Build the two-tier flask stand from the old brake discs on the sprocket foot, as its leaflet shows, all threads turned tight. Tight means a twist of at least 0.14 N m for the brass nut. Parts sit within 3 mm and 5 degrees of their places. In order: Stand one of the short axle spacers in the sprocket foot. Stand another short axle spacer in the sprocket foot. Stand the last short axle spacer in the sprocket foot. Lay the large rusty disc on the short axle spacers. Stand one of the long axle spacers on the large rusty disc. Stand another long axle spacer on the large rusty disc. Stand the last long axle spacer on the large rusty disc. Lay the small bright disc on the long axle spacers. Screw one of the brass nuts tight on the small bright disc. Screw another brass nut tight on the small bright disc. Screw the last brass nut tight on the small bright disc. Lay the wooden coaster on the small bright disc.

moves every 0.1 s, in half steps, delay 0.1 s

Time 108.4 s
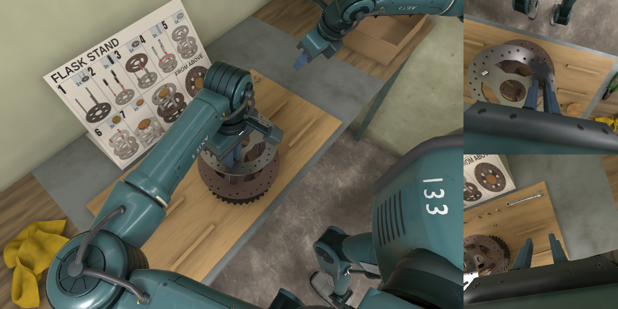C559 R542631395475593527574501567033e629590393 L496634326499600500421500439012e462585260

L500500500500616497500
L500500500501608499500
L500500500500570500500
hold
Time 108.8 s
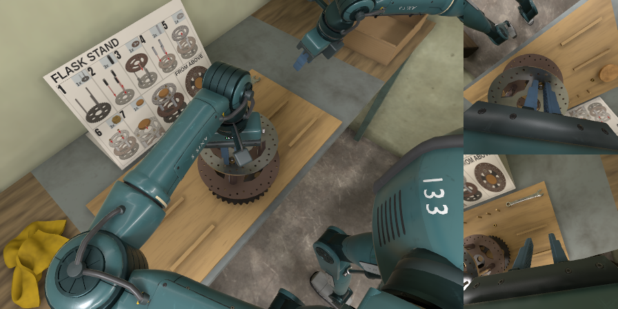C559 R542631395475593527574501567033e629590393 L496634326500600500400500506012e462585260

hold
hold
L500500500500454500510
L500500500500408500509
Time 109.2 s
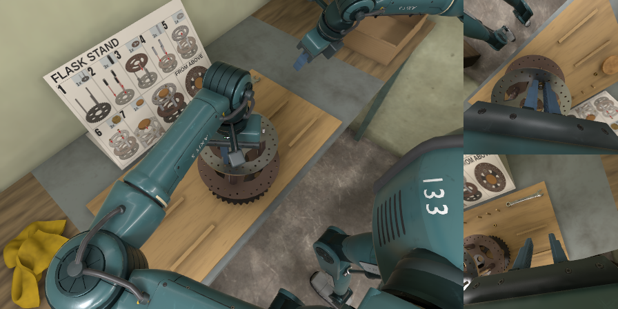C559 R542631395475593527574501567033e629590393 L496634326500600500400500496017e462585260

L500500500500386500500e500496500
L500500500500384500500
L500500500500384500500
L500500500499384501500
